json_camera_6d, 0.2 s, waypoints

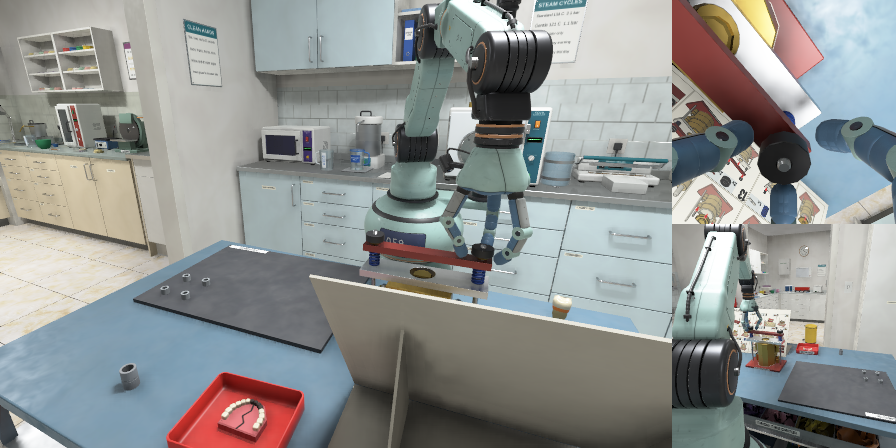R 219 36 507, 1 95 32, 100 0 -5, 44, tips 0 -30 147, 26 15 147, -26 15 146. Base. Camera 1262, 0 -95 -32
{"arm": {"position": [0.219, 0.036, 0.507], "rotation": [0.044, -0.319, 0.947, 0.999, 0.003, -0.045], "gripper": 0.044, "thumb": [0.000, -0.030, 0.147], "index": [0.026, 0.015, 0.147], "middle": [-0.026, 0.015, 0.146]}, "base": [0.000, 0.000, 0.000]}

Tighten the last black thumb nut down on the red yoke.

{"arm": {"position": [0.219, 0.036, 0.507], "rotation": [-0.415, -0.289, 0.863, 0.910, -0.147, 0.388], "gripper": 0.044, "thumb": [0.000, -0.030, 0.147], "index": [0.026, 0.015, 0.147], "middle": [-0.026, 0.015, 0.146]}, "base": [0.000, 0.000, 0.000]}
